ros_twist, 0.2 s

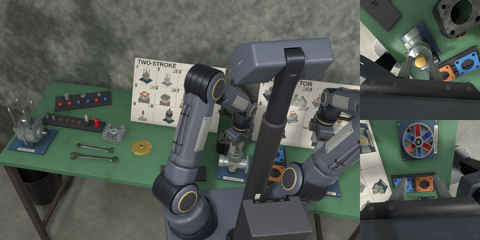R 283 -351 201, 0 0 -100, -97 26 0, 56. L 334 -66 143, 0 0 -100, 59 -81 0, 33. Base. Camera -546 266 1137, 73 -9 -68, -10 -99 2

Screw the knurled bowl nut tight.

right_twist: {linear: {x: 0.000, y: 0.000, z: 0.000}, angular: {x: 0.00, y: 0.00, z: 0.00}}
right_gripper: {position: 0.056}
left_twist: {linear: {x: 0.001, y: -0.001, z: 0.002}, angular: {x: 0.00, y: 0.00, z: 2.06}}
left_gripper: {position: 0.033}
cmd_vel: {linear: {x: 0.000, y: 0.000}, angular: {z: 0.00}}
